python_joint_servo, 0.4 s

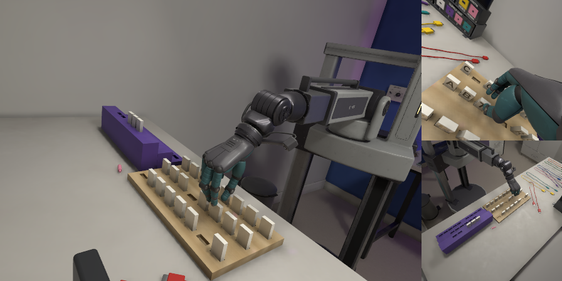R joints 12 89 92 -5 -50 8, 726 -144 894, 4 -1 -100, 95 -31 4, 19, tips 15 30 122, 23 65 123, 6 64 123, -9 32 79, -18 33 70. Torso joints 596. Base. Camera 1192 92 1200, -81 -49 -33, -56 81 17
arm.servo_j([0.213, 1.559, 0.092, -0.086, -0.879, 0.134])
arm.gripper.move(0.019)
arm.move_thumb(0.015, 0.030, 0.122)
arm.move_index(0.023, 0.065, 0.123)
arm.move_middle(0.006, 0.064, 0.123)
arm.move_ring(-0.009, 0.032, 0.079)
arm.move_little(-0.018, 0.033, 0.070)
torso.move(0.596)
base.move(0.000, 0.000, 0.000)

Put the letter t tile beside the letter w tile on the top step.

arm.servo_j([0.214, 1.548, 0.091, -0.087, -0.867, 0.135])
arm.gripper.move(0.020)
arm.move_thumb(0.015, 0.031, 0.122)
arm.move_index(0.023, 0.067, 0.123)
arm.move_ring(-0.009, 0.032, 0.078)
arm.move_little(-0.018, 0.032, 0.070)
